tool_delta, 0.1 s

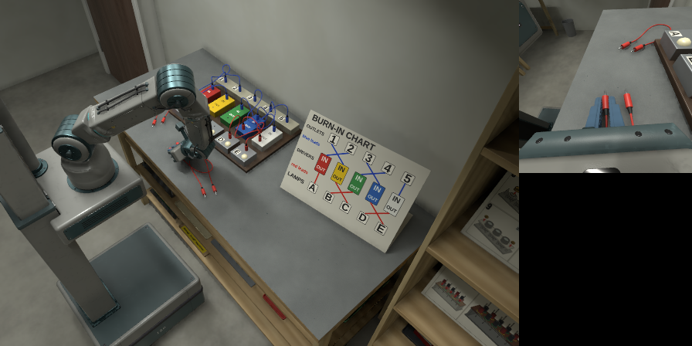R -342 1148 1122, -63 59 51, 63 0 78, 11. Base. Camera 1164, -1 75 66, 100 1 0

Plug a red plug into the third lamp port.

R515500489501493499489 B500500500
